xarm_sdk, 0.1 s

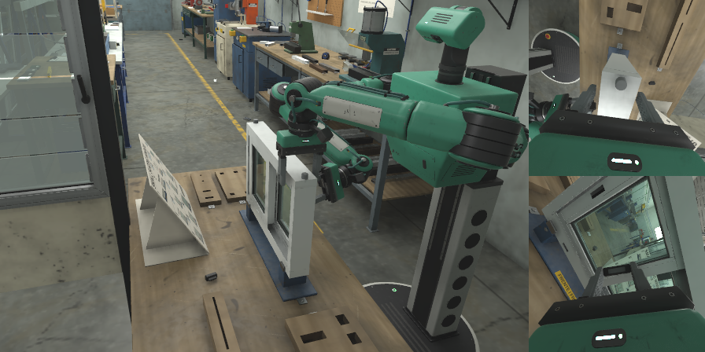R 523 40 1001, 96 20 -19, 23 -21 95, 49. L 605 180 1134, 0 0 -100, 100 0 0, 76. Base. Camera 964 1009 1577, -28 -85 -44, -95 30 2
right.set_servo_cartesian([522.5, 40.0, 1001.1, 101.5, -14.1, 98.8])
right.set_gripper_position(377)
left.set_servo_cartesian([604.7, 180.3, 1133.8, -179.9, 0.2, 89.9])
left.set_gripper_position(587)
base.move(0.0, 0.0, 0.0)

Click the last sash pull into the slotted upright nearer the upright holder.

right.set_servo_cartesian([522.8, 93.7, 1002.2, 97.0, -9.6, 107.3])
right.set_gripper_position(308)
left.set_servo_cartesian([604.7, 180.3, 1133.8, -179.9, 0.1, 89.9])
base.move(-0.1, 0.0, 0.0)
